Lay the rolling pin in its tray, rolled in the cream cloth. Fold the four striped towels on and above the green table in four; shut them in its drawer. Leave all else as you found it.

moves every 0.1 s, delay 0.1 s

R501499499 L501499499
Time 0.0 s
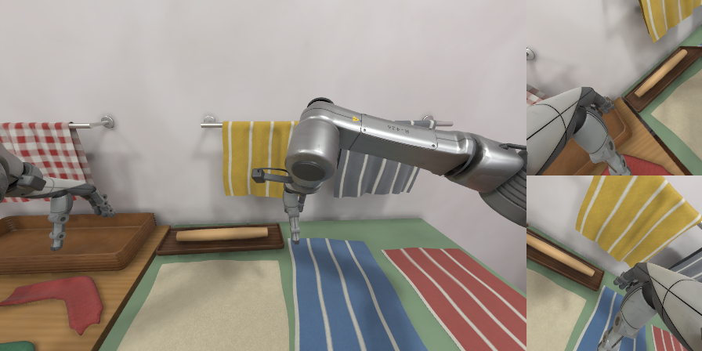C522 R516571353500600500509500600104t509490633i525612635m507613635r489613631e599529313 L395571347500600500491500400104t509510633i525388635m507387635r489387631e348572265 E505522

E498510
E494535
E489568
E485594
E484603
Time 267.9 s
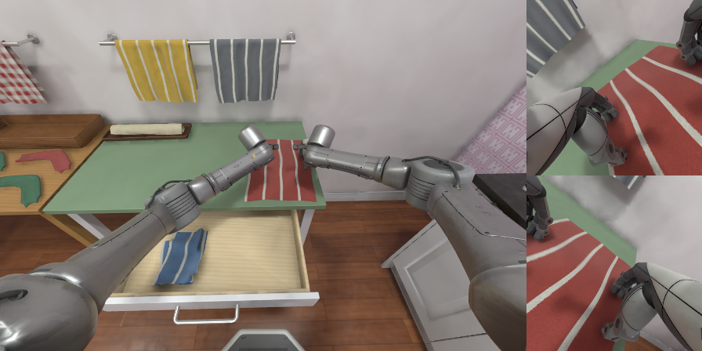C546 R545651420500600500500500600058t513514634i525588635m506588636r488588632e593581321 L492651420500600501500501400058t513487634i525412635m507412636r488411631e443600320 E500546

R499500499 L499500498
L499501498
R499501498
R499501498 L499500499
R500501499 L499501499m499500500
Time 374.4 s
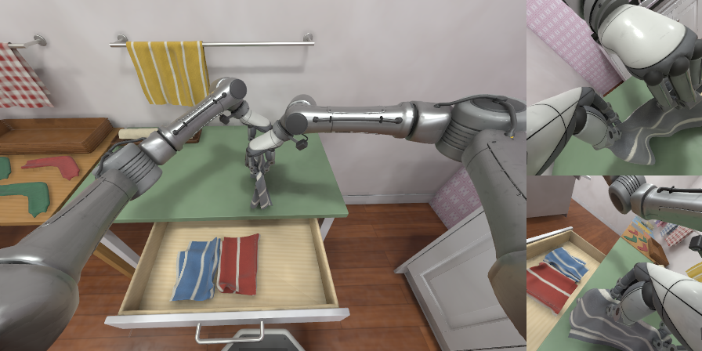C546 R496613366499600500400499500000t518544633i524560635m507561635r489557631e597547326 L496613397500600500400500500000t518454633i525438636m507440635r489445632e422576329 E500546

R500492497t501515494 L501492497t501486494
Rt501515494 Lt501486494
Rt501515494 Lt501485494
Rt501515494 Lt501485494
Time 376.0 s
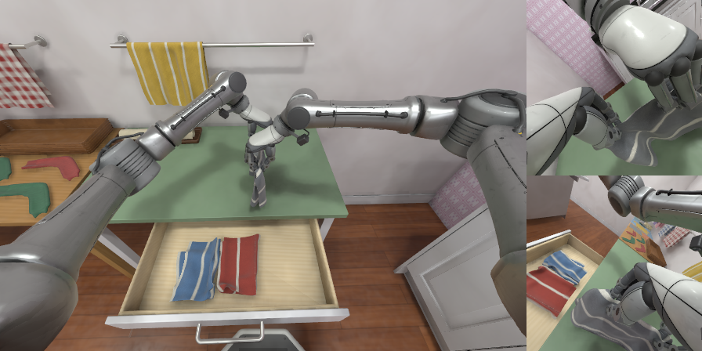C546 R496610366499600500400499500000t518544633i524560635m507561635r489557631e597546326 L496610397500600500400500500000t518454633i525439635m507440635r489445632e422575329 E500546

Rt501515494 Lt501486494
Rt501515494 Lt501486494
Rt501515494 Lt501485494
Rt501515494 Lt501485494
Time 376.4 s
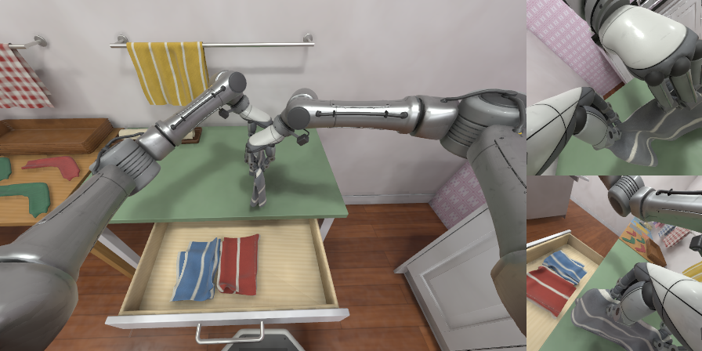C546 R496610366499600500400499500000t518544633i524560635m507561635r489557631e597546326 L496610397500600500400500500000t518454633i525439635m507440635r489445632e422575329 E500546

Rt501515494 Lt501486494
Rt501515494 Lt501486494
Rt501515494 Lt501485494 B494497500
Rt501515494 Lt501485494 B482492500
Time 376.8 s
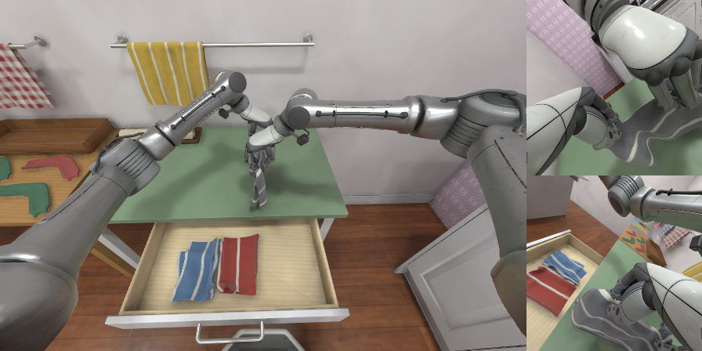C546 R496610366499600500400499500000t518544633i524560635m507561635r489557631e597546325 L496610397500600500400500500000t518454633i525439635m507440635r489445632e422575329 E500546

Rt501515494 Lt501486494 B468486499
Rt501515494 Lt501486494 B461483499
Rt501515494 L502495494t501485494 B463484499
Rt501515494 Lt501485494 B475489500
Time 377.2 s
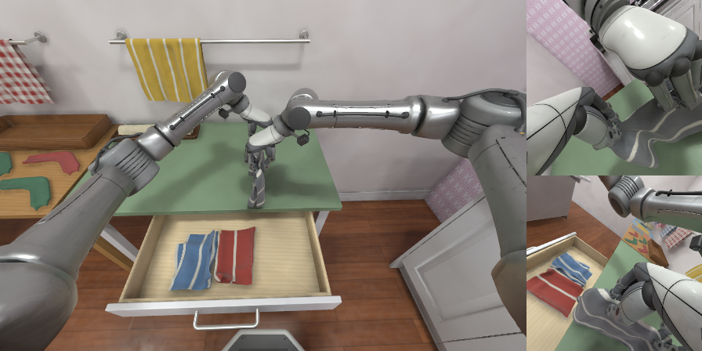C546 R496610365499600500400499500000t518544633i524560635m507561635r489557631e598546324 L496610396500600500400500501000t518454633i525439635m507440635r489445632e422576327 E500546

Rt501515494 Lt501486494
Rt501515494 Lt501486494
Rt501515494 Lt501485494
Rt501515494 Lt501485494
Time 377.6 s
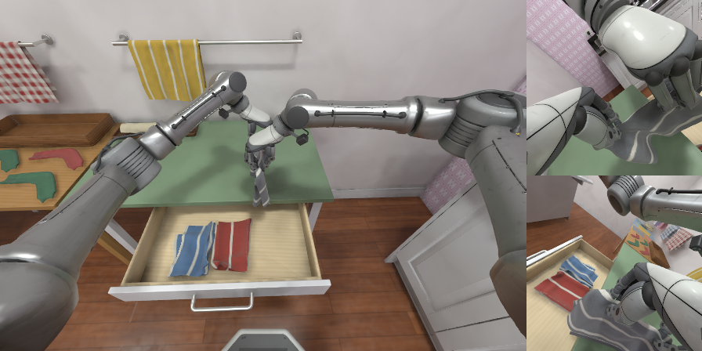C546 R496611366499600499400499500000t518544633i524560635m507561635r489557631e596547326 L496611398500600500400500500000t518454633i525439635m507440635r489445632e423575329 E500546

Rt501515494 Lt501486494
Rt501515494 Lt501486494
Rt501515494 Lt501486494
Rt501515494 Lt501485494
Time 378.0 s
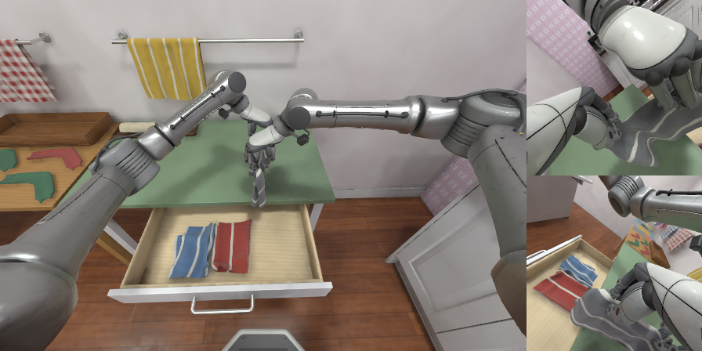C546 R496610366499600500400499500000t518544633i524560635m507561635r489557631e597546326 L496610397500600500400500500000t518454633i525439635m507440635r489445632e422575330 E500546

Rt501515494 Lt501485494
Rt501515494 Lt501486494
Rt501515494 Lt501486494
R499498496t501515494 L499498496t501486494
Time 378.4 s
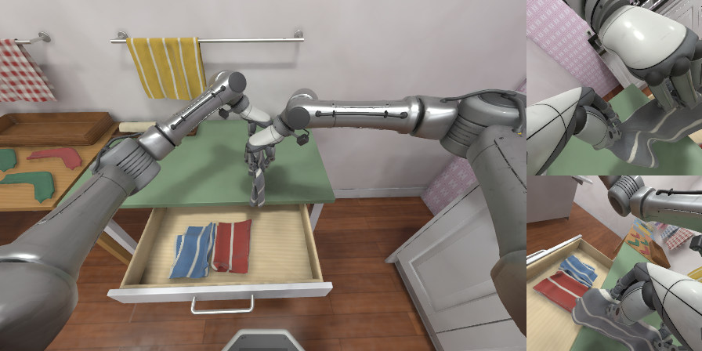C546 R496610366499600500400499500000t518544633i524560635m507561635r489557631e597546325 L496610397500600500400500500000t518454633i525439635m507440635r489445632e422575329 E500546

R498499492t501515494 L497499492t501485494
R495499487t501515494 L495500487t501485494
R492499481t501515494 L492499480t501486494
R490499475t501515494 L490499475t501486494
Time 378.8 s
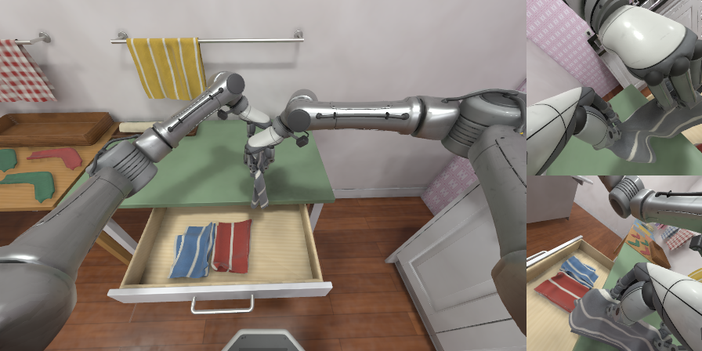C546 R495610362499600500400499500000t518544633i524560635m507561635r489557631e597546325 L495610393500600500400500500000t518454633i525438635m507440635r489445632e417578327 E500546

R489499470t501515494 L489498470t501485494
R489499468t501515494 L488499468t501485494
R488499467t501515494 L488499468t501485494
R489499468t501515494e498498501 L489500469t501486494
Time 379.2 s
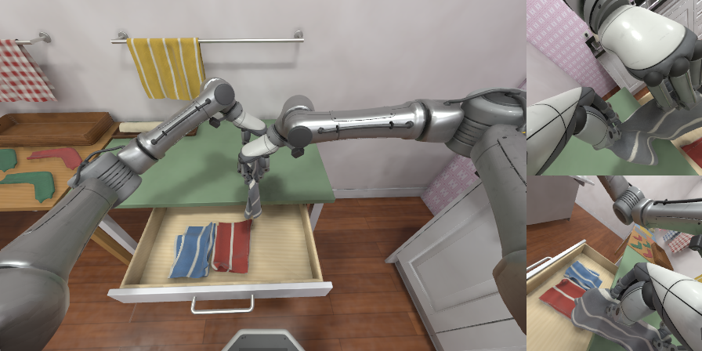C546 R490610351499600500400499500000t518544633i524560635m507561635r489557631e598546325 L490610382500600501400500500000t518454633i525439635m507440635r489445632e407583322 E500546

R489499469t501515494 L490499469t501486494
R490499469t501515494 L490499469t501485494
R490500469t501515494 L490499470t501485494
R491500470t501515494 L491500470t501485494
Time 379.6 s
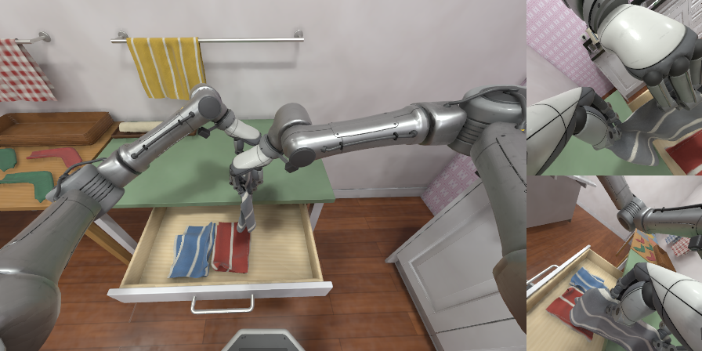C546 R486610339500600500400500500000t518544633i524560635m507561635r489557631e597546326 L486610370500600501400500500000t518454633i525439635m507440635r489445632e398586317 E500546

R491500470t501515494 L491499471t501486494
R491501470t501515494 L492500471t501486494
R491503470t501515494 L491503470t501485494
R492508470t501515494 L492509470t501485494
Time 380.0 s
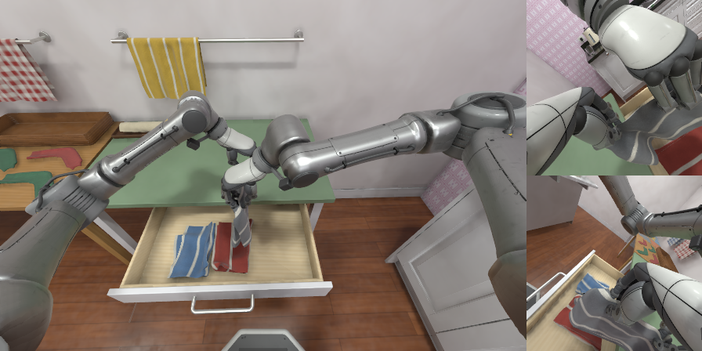C546 R482610327499600500400499500000t518544633i524560635m507561635r489557631e595550327 L482610358500600501400500500000t518454633i525439635m507440635r489445632e390589311 E500546

R493515473t501515494 L493515473t501485494
R495521479500500500500t501515494 L495521480t501486494
R498525488t501515494 L498525489t501486494
R500526495t501515494 L500526496t501485494
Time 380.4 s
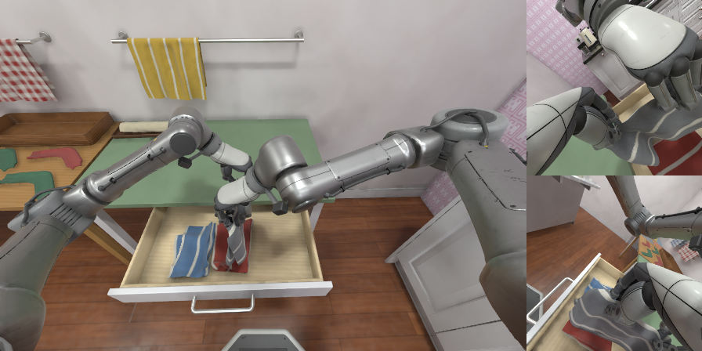C546 R480617318500600500400500500000t518544633i524560635m507561635r489557631e592560328 L480617349500600500400500500000t518454633i525439635m507440635r489445632e386595305 E500546

R501526499t501515494 L501526499t501485494
R501524499t501515494 L501523499t501485494
R501519498t501515494 L500519498t501486494
R500512498t501515494 L500512499t501486494
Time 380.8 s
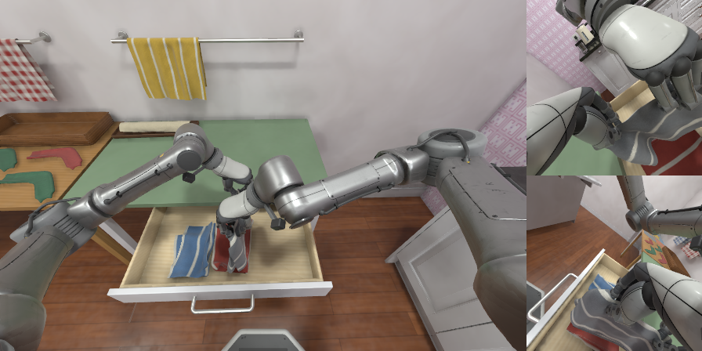C546 R479627317500600500400500500000t518544633i524560635m507561635r489557631e592568326 L480627348500600500400500500000t518454633i525439635m507440635r489445632e386599302 E500546

R500506499t501515494 L500506499t501485494
Rt501515494 Lt501485494
Rt501515494 Lt501486494
R501499499t501515494 Lt501486494
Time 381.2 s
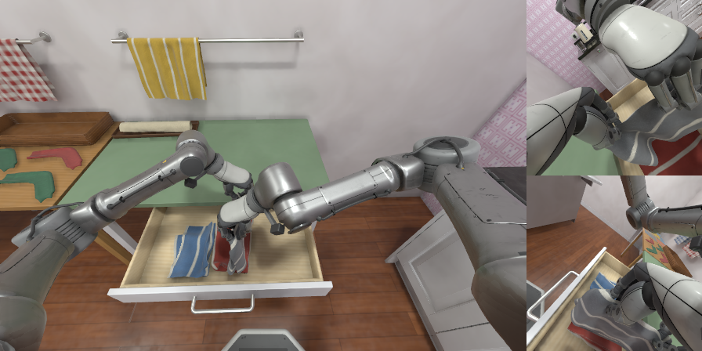C546 R479630317500600500400500500000t518544633i524560635m507561635r489557631e592570326 L480630348500600500400500500000t518454633i525439635m507440635r489445632e386600301 E500546

Rt501515494 Lt501485494
Rt501515494 Lt501485494
R501499499t501515494 L501498499t501485494
Rt501515494 L502498500t501486494
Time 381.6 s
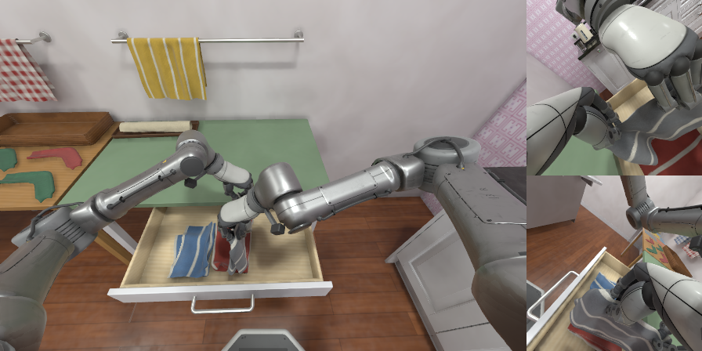C546 R480630317500600500400500500000t518544633i524560635m507561635r489557631e592570326 L480630348500600500400500500000t518454633i525438635m507440635r489445632e386600301 E500546

R501499499t501515494 Lt501486494
Rt501515494 Lt501485494
Rt501515494 Lt501485494
Rt501515494 Lt501486494
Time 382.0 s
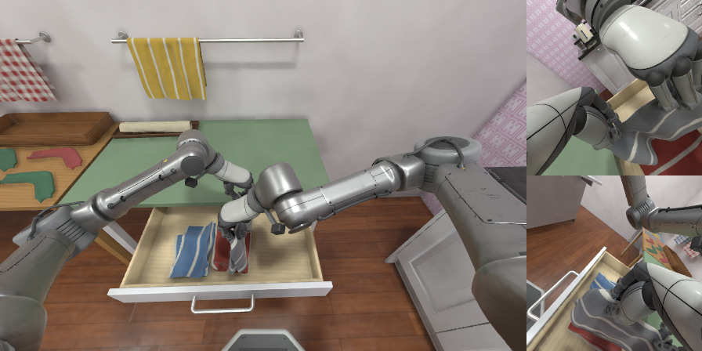C546 R480630317500600500400500500000t518544633i524560635m507561635r489557631e592569326 L480630349500600500400500500000t518454633i525438635m507440635r489445632e387600301 E500546

Rt501515494 Lt501486494
Rt501515494 Lt501485494
Rt501515494 Lt501485494
Rt501515494 Lt501486494
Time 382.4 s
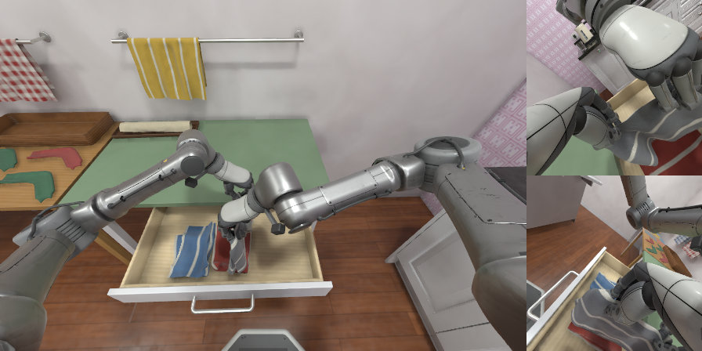C546 R480630317500600500400500500000t518544633i524560635m507561635r489557631e592569326 L480630349500600500400500500000t518454633i525438635m507440635r489445632e387600301 E500546

R501501499t501515494 L500501499t501486494
R501504499t501515494 L500504499t501485494
R501509499t501515494 L501509499t501485494
R501512499t501515494 L501513499t501486494
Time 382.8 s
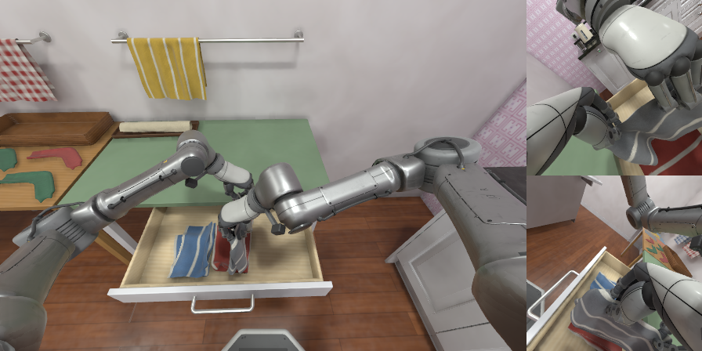C546 R480631317500600500400500500000t518544633i524560635m507561635r489557631e592571325 L480631349500600500400500500000t518454633i525438635m507440635r489445632e387601301 E500546

R501515499500500499500t501515494e499508498 L501515499t501486494
R502517499t501515494e499508498 L502517499t501485494
R504518498501500500500t501515494e503509496 L504517499t501485494
R507517499501500502500t501515494e509513492 L507517499501499502500t501486494
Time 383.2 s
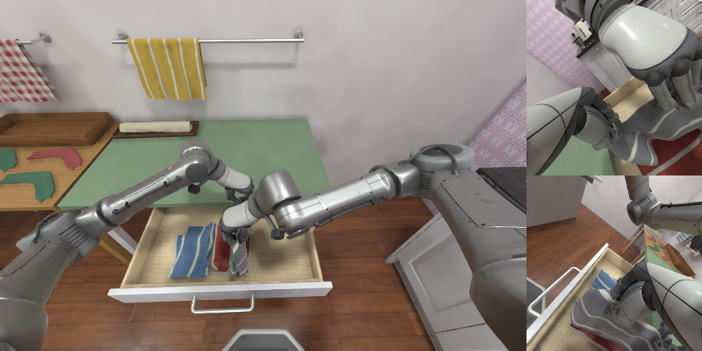C546 R481638317501600500400501500000t518544633i524560635m507561635r489557631e592575324 L480638348500600500400500500000t518454633i525438635m507440635r489445632e388605299 E500546

R512514499500500503500t501515494 L512513499501499503500t501486494
R517514499500500504500t501515494 L517513499500500503500t501485494
R519513500500500504500t501515494 L518512500500500503500t501485494
R518513500500500503500t501515494 L518513500500500503500t501485494
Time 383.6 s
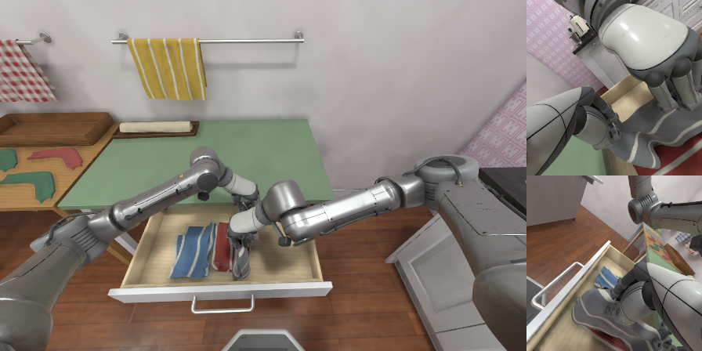C546 R485645318496600500400496500000t518544633i524560635m507561635r489557631e600580319 L485645349497600500400497500000t518454633i525439635m507440635r489445632e394607301 E500546

R516513500500500502500t501515494 L516514500501500503500t501486494
R515514499500500502500t501515494 L515514499501500503500t501485494
R515514499500500503500t501515494 L515513500501500503500t501485494
R516514499500500503500t501515494 L515513500t501485494
